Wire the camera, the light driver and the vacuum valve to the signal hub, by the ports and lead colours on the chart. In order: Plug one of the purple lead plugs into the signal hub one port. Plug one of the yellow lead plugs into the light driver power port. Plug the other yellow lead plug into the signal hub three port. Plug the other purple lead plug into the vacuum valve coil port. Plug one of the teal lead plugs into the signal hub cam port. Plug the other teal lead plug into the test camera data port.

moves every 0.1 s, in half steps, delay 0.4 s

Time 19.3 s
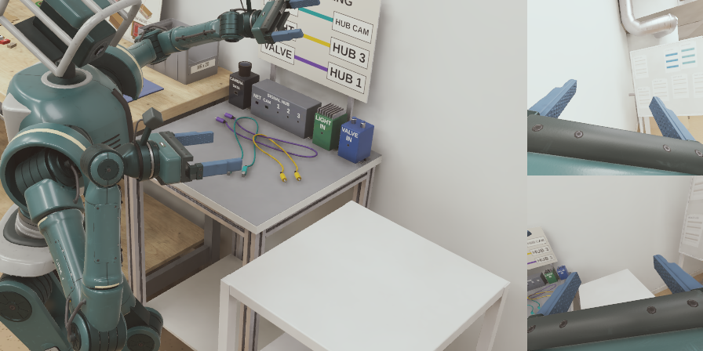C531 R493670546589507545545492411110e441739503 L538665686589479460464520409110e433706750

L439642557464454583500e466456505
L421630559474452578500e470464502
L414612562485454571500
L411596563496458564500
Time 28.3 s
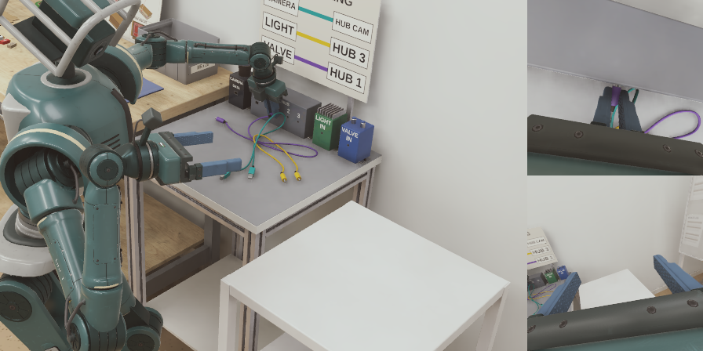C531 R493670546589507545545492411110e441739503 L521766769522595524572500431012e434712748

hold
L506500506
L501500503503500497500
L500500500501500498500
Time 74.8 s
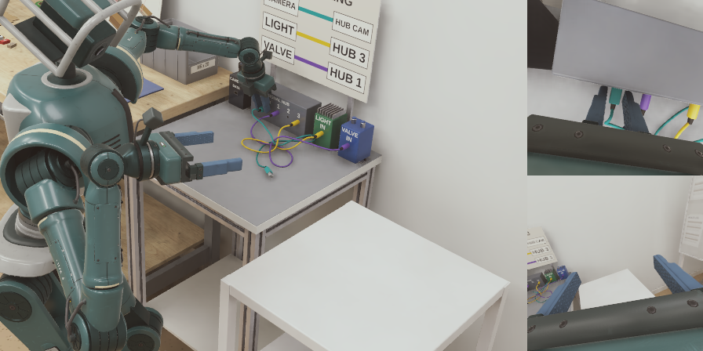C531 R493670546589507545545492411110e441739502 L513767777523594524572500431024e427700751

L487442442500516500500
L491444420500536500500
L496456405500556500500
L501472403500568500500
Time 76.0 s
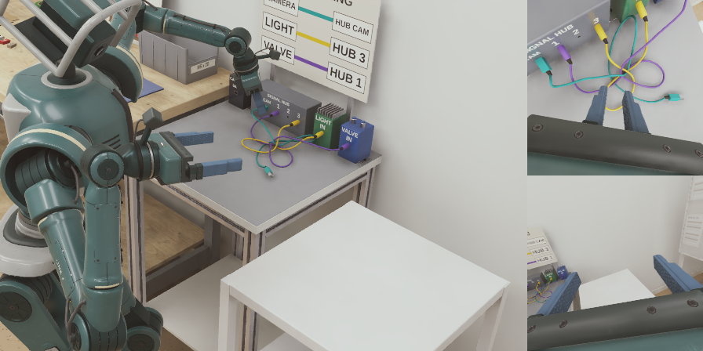C531 R493670546589507545545492411110e441739502 L512751737533594498493500400024e420689751

L512534419501580498500e554568486
L512540432501568498500e551556482
L509542446502556501500
L506534466502538501500
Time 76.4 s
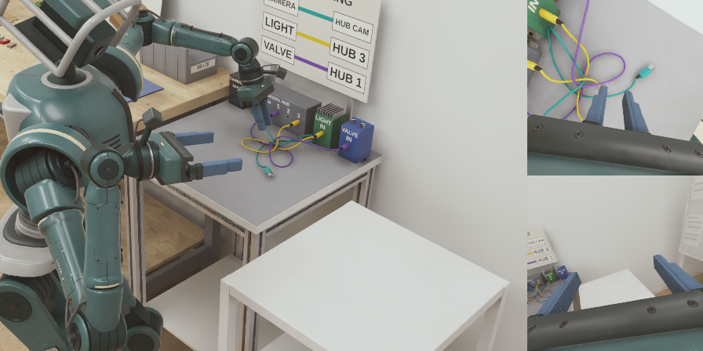C531 R493670546589507545545492411110e441739502 L514755718526594479438500421024e429702751

L504524484500520500500
L500520494500508500500
L499518496
L501512496
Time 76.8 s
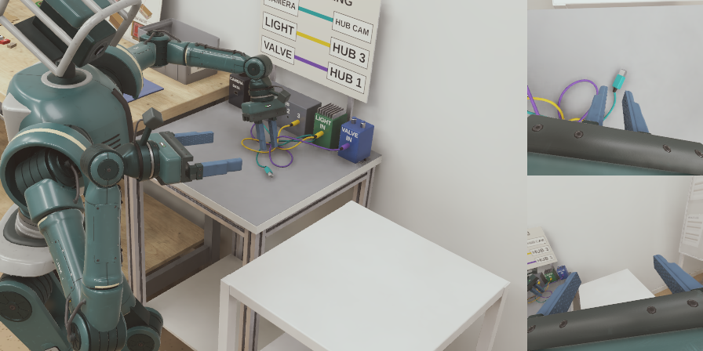C531 R493670546589507545545492411110e441739503 L517763705514594470409500458024e439713747

hold
hold
hold
L497512501500506500503
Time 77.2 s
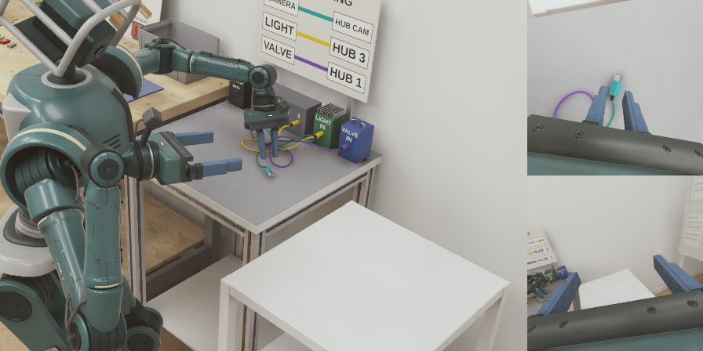C531 R493670546589507545545492411110e441739503 L517767703512594469407500463024e440715746

L497524501500514500504
L497536501500516500500
L497542501500512500500
L498538499
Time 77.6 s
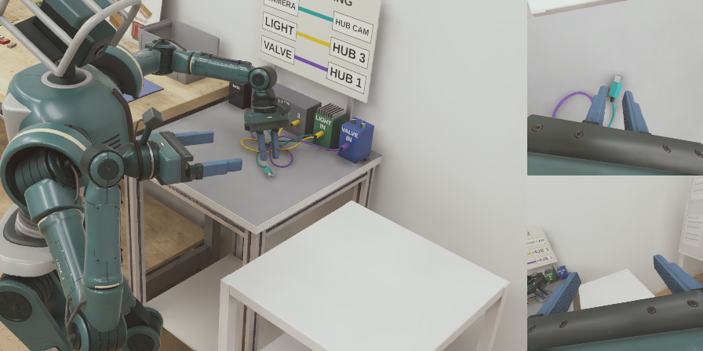C531 R493670546589507545545492411110e441739503 L517768703512594469407500464027e440715746

L500528500
L500516500
hold
hold
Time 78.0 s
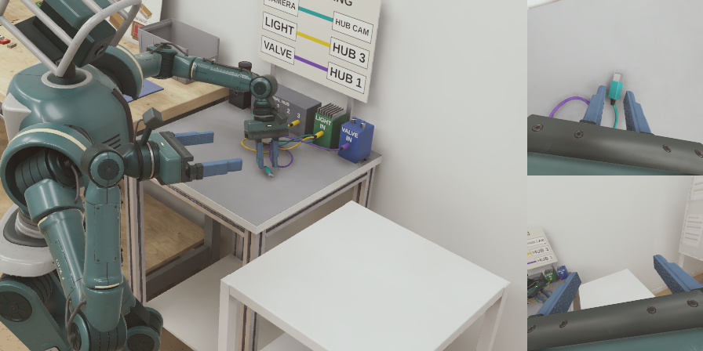C531 R493670546589507545545492411110e441739503 L516775703509594468404500472028e440718745

L500506500500500500472
hold
hold
hold
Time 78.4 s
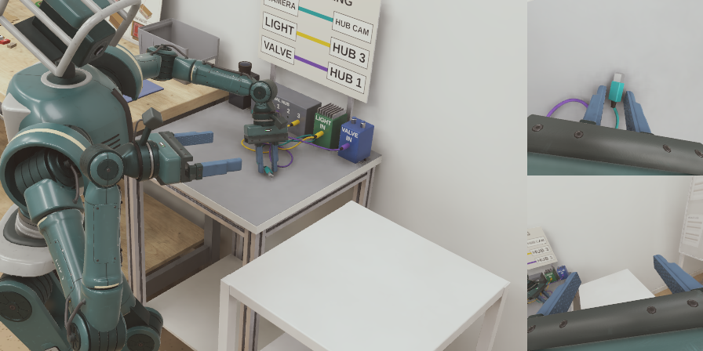C531 R493670546589507545545492411110e441739503 L516777703509594468404500472028e440718745

hold
hold
R511502510 L503490499
R523506523498498499500 L503472499
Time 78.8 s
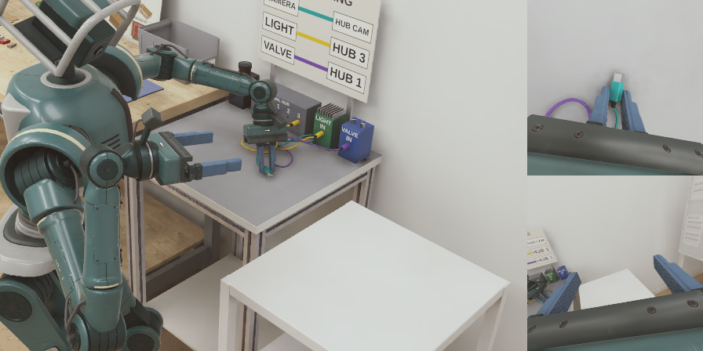C531 R493670546589507545545492411110e441739503 L516777703508594467404499473018e440718745

R539512544497494497500 L499436496501504498500
R552518562493490495496 L491408488500510500500
R562528582490484492500e530518534 L483388477500520500500
R563538595488480491495e532528546 L475386463500530500500
R555544601487476489500e526534550 L467408452500536500500
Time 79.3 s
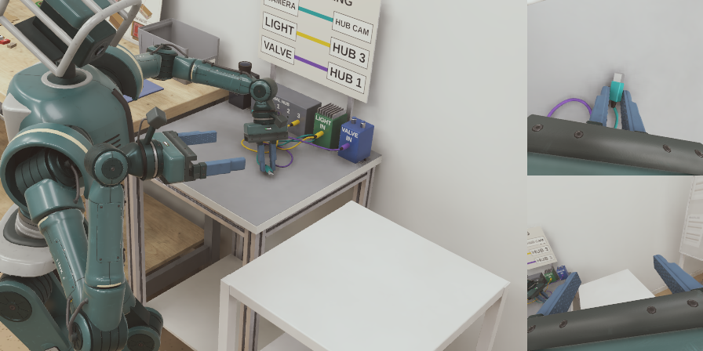C531 R496671549589507546546491412110e442739504 L516773703509594468404500473018e440716746

R545548604486472486496 L462432446499538502500
R536556607485470484500 L468462454499528502500
R527558606485468482497 L477482468499516502500
R519562607485466482500 L487496483
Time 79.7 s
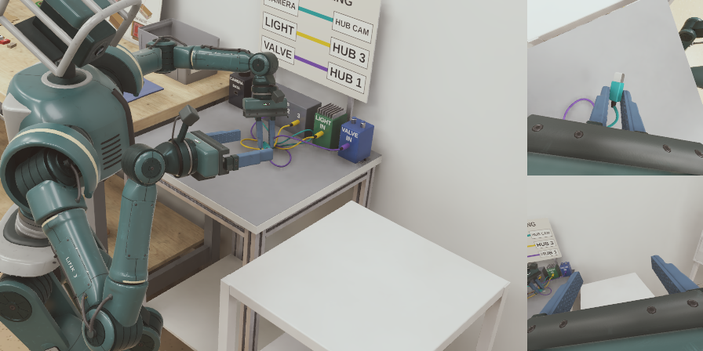C531 R509678567583507555556482419104e448744512 L512750697505594467401501489018e443712746

R510562606486466480496 L496498494498502499500
R503564603487466478500
R497564601487464478497 L500500500
R493566602489464477500e503520537
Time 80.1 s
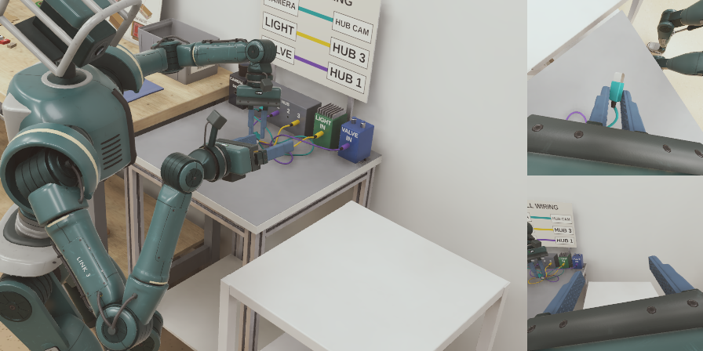C531 R516689589570504572569466435097e450751521 L506743689498594467400500506018e446713744

R489566600491466478497e506520543
R484568603491466478500e507518545
R482566602493468478497
R480566601495470479500
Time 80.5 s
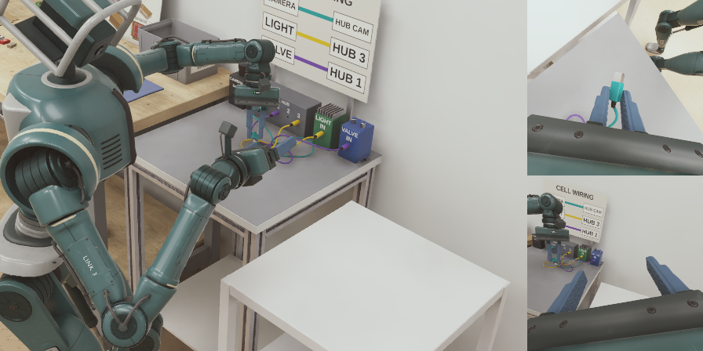C531 R516703611550503586575450458090e450755528 L506743689498594466400500506018e446713745

R479566603497470480497
R479564603497472480500
R478564607498476482500
R481562610498482487500
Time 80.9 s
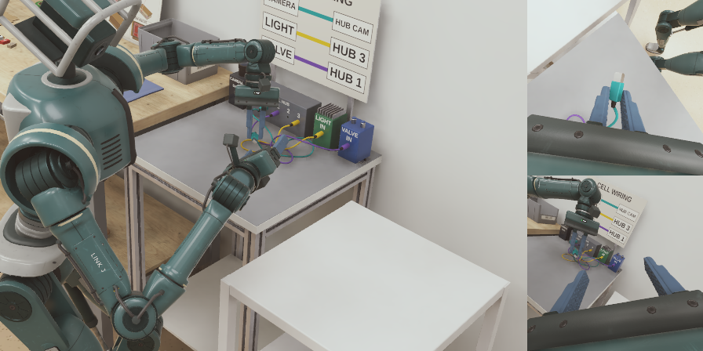C531 R512717633529501596574436479084e452758538 L506743689498594466400500506018e446713745

R484560613499488491500e498510589
R490550603e493506583
R493540589e494500570
R498528565e499496549
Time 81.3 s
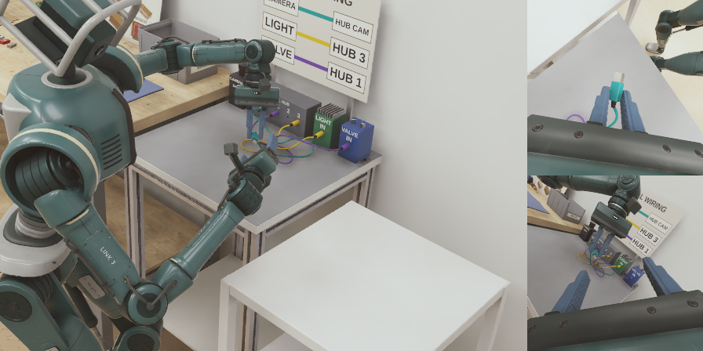C531 R508731655510500599567426493081e454760554 L506743689498594466400500506018e446713745

R503516539
R504506518
hold
hold
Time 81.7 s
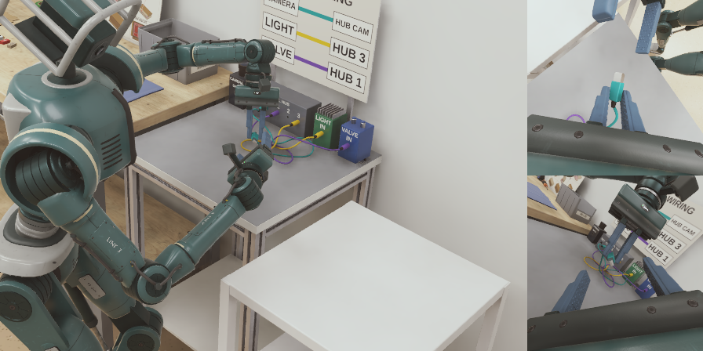C531 R505740676506500600565424496081e453761569 L506743689498594466400500506018e446713745

R501500498
hold
hold
R499500502502500501477
